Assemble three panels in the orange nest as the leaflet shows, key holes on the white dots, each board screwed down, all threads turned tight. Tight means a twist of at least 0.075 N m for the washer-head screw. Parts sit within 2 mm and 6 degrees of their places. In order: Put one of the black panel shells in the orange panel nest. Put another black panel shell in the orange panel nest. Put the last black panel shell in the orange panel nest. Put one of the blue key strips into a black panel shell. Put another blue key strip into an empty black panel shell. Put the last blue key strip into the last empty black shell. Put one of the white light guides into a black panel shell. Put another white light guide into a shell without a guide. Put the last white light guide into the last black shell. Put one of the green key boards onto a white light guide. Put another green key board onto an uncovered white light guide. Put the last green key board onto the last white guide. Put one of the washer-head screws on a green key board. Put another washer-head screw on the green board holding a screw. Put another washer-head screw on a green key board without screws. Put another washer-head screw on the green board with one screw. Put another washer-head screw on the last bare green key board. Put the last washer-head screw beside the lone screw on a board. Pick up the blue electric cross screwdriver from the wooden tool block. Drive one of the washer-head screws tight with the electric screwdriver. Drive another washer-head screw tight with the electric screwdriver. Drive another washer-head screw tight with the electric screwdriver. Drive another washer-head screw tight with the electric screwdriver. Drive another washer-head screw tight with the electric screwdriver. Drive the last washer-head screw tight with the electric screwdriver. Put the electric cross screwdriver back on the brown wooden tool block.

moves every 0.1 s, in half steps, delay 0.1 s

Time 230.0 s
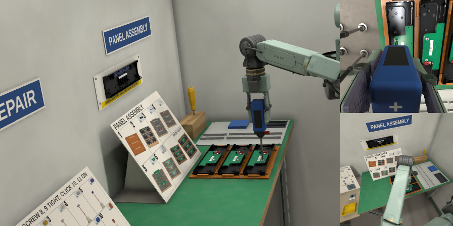C516 R558638669500600499408500538042e618599606

R500512500
R500512500500502500500
hold
hold
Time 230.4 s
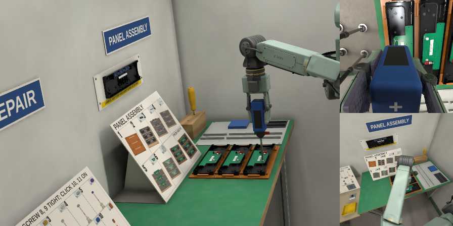C516 R558638669500600499408500539042e618599606

hold
R500512500502502501500
hold
R500512500500502500500
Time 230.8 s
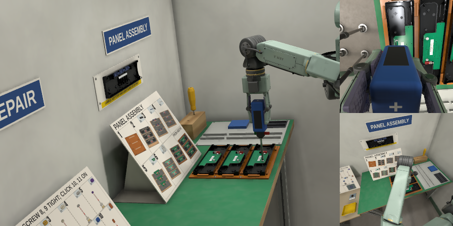C516 R558638669500600499408500540042e618599606

hold
R498512499
R498512499
R500514500500502500500
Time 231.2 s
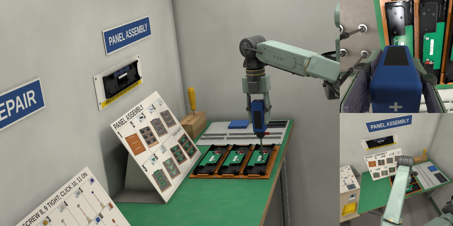C516 R558638669500600499408500540042e618599606

hold
R500512500500502500500
hold
hold
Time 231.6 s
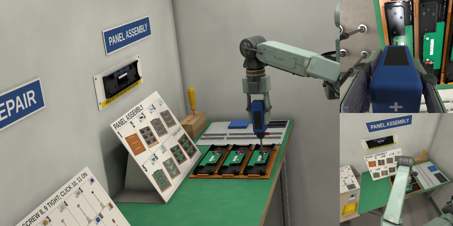C516 R558638669500600499409500541042e618600606

R500512500500502500500
R500514500500504500500
hold
R498500499500500500500
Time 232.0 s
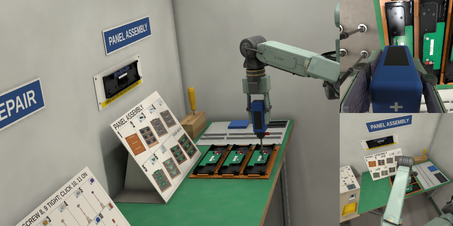C516 R558638669499600499408500540042e619600606

hold
hold
hold
hold
R500500500500490500500e510474507
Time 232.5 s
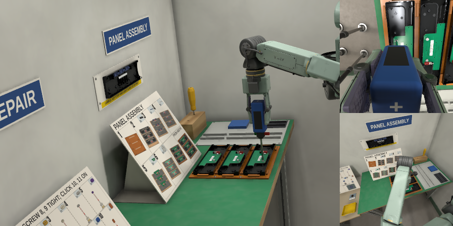C516 R558638669500600500408500538042e619599606

R500500500500476500500e524454510
R500500500500470500500
R500500500500472500500e513472509
R500500500500482500500
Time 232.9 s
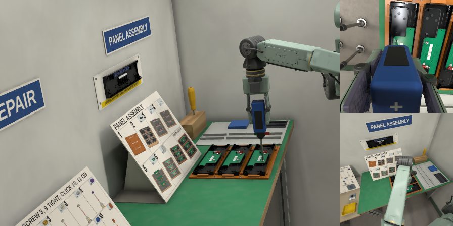C516 R558638669500600500402500521042e623591608

hold
R500500500500498500500
hold
R500496500
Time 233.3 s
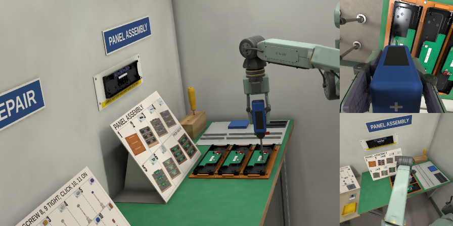C516 R557638669500600500401500515042e623591608

R500480500
R493462501500502500500
R460462514498510499500
R427474526498518499500
